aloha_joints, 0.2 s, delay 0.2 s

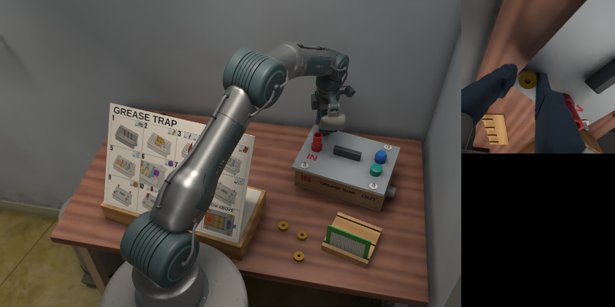R joints 50 50 71 0 58 -130, 467 -525 137, 0 0 -100, -98 18 0, 35. Torso joints 248. Base. Camera -573 -78 1197, 69 -10 -72, -20 -98 -6
[0.877, 0.880, 1.246, -0.001, 1.007, -2.263, 0.39, 0.248, 0.000, 0.000, 0.000]

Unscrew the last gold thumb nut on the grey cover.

[0.859, 0.870, 1.267, 0.007, 0.994, -1.364, 0.39, 0.248, 0.000, 0.000, 0.000]
